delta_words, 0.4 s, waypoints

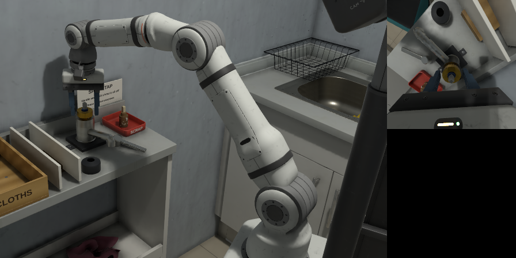R -266 619 1237, 1 100 0, -99 1 -17, 54. Camera 724, 4 47 88, 100 -7 0

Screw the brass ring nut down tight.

R right 1 ccw 52
